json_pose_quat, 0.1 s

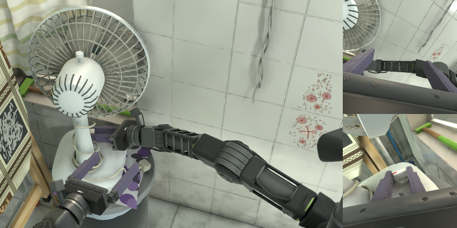R 844 72 473, 77 55 -32, 51 -84 -21, 31. L 486 192 788, 41 -91 -7, -88 -41 25, 110. Camera -283 593 1928, 54 -40 -74, -58 -81 2
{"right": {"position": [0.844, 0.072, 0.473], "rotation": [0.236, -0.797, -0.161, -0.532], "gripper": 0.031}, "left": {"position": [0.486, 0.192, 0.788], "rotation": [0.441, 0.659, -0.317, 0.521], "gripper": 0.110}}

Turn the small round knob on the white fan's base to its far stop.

{"right": {"position": [0.843, 0.072, 0.474], "rotation": [0.185, -0.817, -0.103, -0.536], "gripper": 0.021}, "left": {"rotation": [0.440, 0.659, -0.316, 0.521]}}
